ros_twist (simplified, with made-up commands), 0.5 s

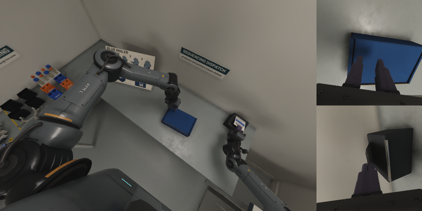R 626 -376 922, 92 -19 -34, -33 7 -94, 0. L 513 84 938, 1 -21 -98, 2 -98 21, 28. Base. Camera 209 30 1664, 33 20 -92, 53 -85 0

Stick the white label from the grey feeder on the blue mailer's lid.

right_twist: {linear: {x: -0.026, y: 0.121, z: 0.096}, angular: {x: 0.00, y: 0.00, z: 0.08}}
right_gripper: {position: 0.000}
left_twist: {linear: {x: 0.000, y: 0.000, z: 0.000}, angular: {x: 0.00, y: 0.00, z: 0.00}}
left_gripper: {position: 0.028}
cmd_vel: {linear: {x: 0.000, y: 0.000}, angular: {z: 0.000}}
